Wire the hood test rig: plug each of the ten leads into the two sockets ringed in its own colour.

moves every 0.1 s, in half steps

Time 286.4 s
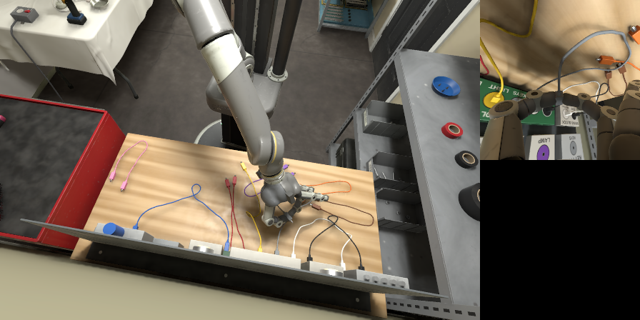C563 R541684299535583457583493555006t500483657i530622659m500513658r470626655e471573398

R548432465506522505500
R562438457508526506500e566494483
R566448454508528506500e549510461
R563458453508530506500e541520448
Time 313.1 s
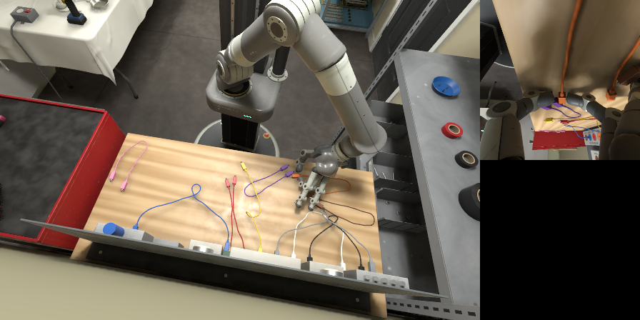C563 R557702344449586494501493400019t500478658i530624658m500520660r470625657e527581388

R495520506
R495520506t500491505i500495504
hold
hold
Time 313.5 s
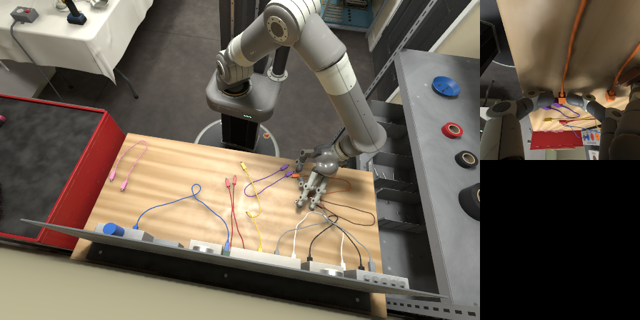C563 R557702344449586493503493400019t500478658i530624657m500521660r470625657e527581388

Ri500495504
Rt500490506
hold
Ri500495505
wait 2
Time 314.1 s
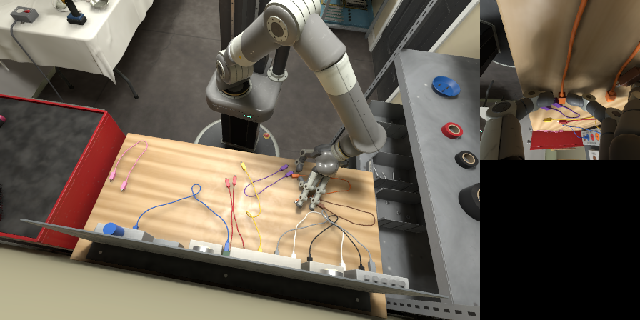C563 R557702344449586493503493400019t500478658i530624657m500521660r470625657e527581388

R495514506504494501500t500489506i500497503
R498510507504492501500i500497503
R498514509504492501500
R498520509504494501500
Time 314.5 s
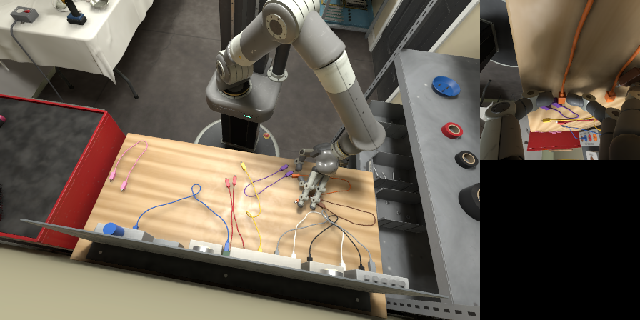C563 R557702344450586491506494400021t500477658i530624658m500521660r470625657e526580389

R498520509504496501500
Ri500497503
Ri500497503
hold
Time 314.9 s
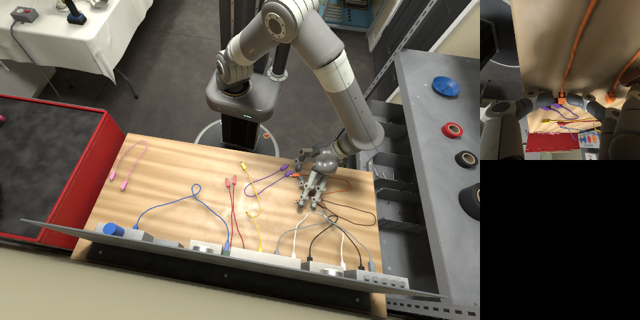C563 R557702344451587491507494400020t500477657i530625657m500521660r470625657e526580390

hold
hold
Ri500497502
hold
Ri500496503
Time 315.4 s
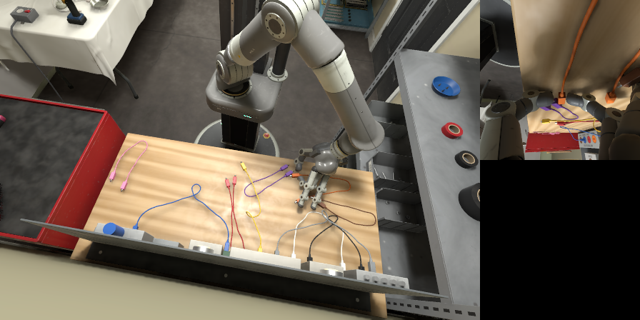C563 R557702344451587492507494400020t500477657i530626656m500521660r470625657e526580389

Ri500494505
Ri500493505
Rt500498504i500496503m500496500
Rt500502501i500498502m500495500
Rt500503501i500499501
Rt500502501m500495500
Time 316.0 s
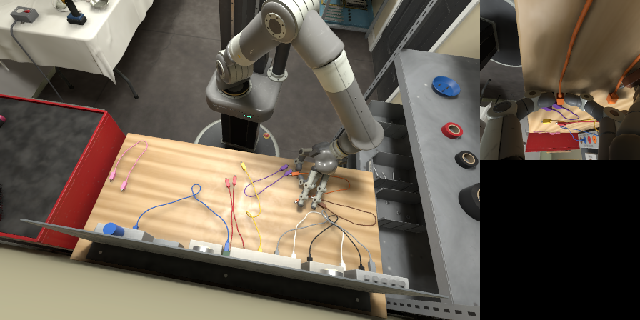C563 R557703345450586492507495400013t500481656i530628653m500517660r470625657e526580389

Rt500501502m500495500
Rt500501502m500500501
Rt500501500i500496504m500494497r500499501
Rt500509495i500494505m500481488r500494505
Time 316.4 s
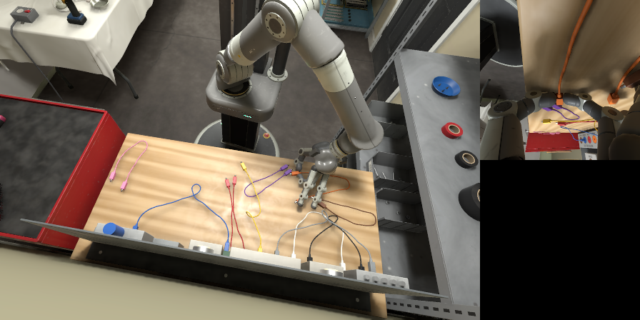C563 R557703346450586492508495400009t500482656i530628653m500514659r470624657e526580390

Rt500516490i500492508m500470478r500493506
R501514498t500518490i500491508m500469477r500493506
Rt500519490m500468477r500492506
Ri500493506r500492506
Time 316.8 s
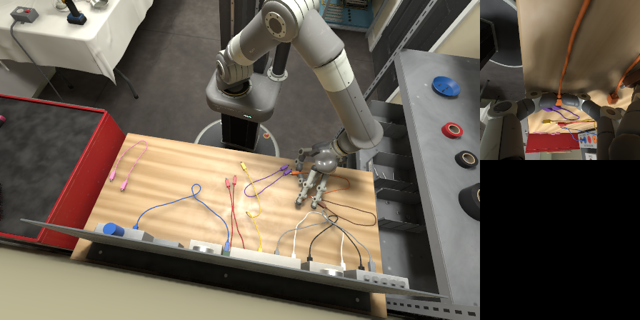C563 R557703345451586491508494400006t500483655i530627655m500512659r470615665e526579390

Ri500493506m500468476r500492506
Rr500492505
Rr500492505
Ri500499501r500509493
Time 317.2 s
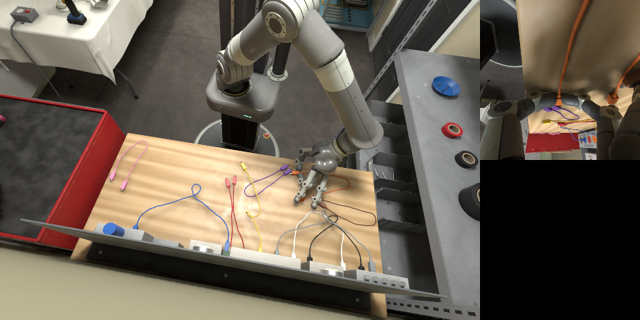C563 R557703345451586491508494400006t500483655i530627655m500512659r470606671e526580390

Ri500499502r500518486
Ri500497503r500518486
Ri500495505r500512490
Ri500493507
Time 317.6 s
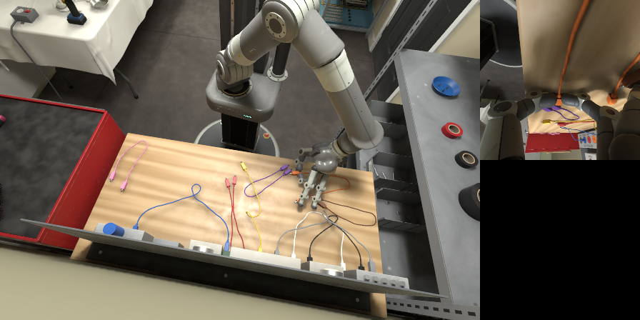C563 R557703345451587491508494400006t500483655i530627654m500512659r470625656e526580390

Rt500519489i500495505
Ri500498502
hold
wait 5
R499494490504498501500
